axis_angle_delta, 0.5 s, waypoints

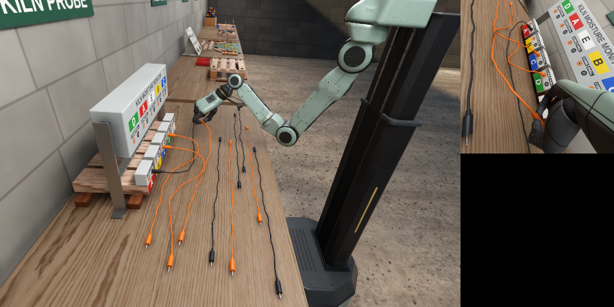R 648 -194 81, 32 -29 -90, 77 63 7, 1, tips 22 41 129, 25 69 131, 8 54 76, -14 52 68. Base. Camera 535 939 622, -3 -85 -53, -100 0 6

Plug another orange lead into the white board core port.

position: 6.2 2.4 0.2; rotation: 0.13 -0.06 0.99 31.2; gripper: 0.1; thumb: 0.2 1.0 -0.5; index: 0.2 -0.9 -0.5; middle: 0.0 -0.1 0.0; ring: 0.0 -0.1 0.0
base: 0.0 0.0 0.0
